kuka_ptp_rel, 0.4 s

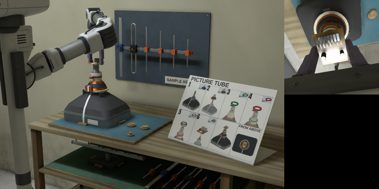R joints 26 108 -85 80 106 -98 49, 793 151 303, 1 -1 -100, 11 -99 1, 56. Torso joints 591. Camera -603 -1188 632, 77 59 -25, 60 -80 0

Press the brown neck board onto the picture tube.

GRIP(73.6)
